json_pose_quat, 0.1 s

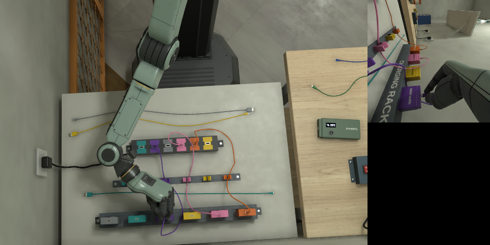R 719 -111 969, 82 13 -56, 12 91 40, 0, tips 13 50 147, 22 65 150, 8 54 75, -13 52 68. Base. Camera 686 -52 2269, -20 1 -98, 5 100 0
{"arm": {"position": [0.719, -0.111, 0.969], "rotation": [0.446, 0.147, 0.870, 0.152], "gripper": 0.000, "thumb": [0.013, 0.050, 0.147], "index": [0.022, 0.065, 0.150], "middle": [0.008, 0.054, 0.075], "ring": [-0.013, 0.052, 0.068]}, "base": [0.000, 0.000, 0.000]}

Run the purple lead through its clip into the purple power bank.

{"arm": {"position": [0.720, -0.111, 0.964], "rotation": [0.447, 0.143, 0.871, 0.144], "thumb": [0.021, 0.067, 0.141], "index": [0.026, 0.044, 0.142], "middle": [0.008, 0.054, 0.076]}}
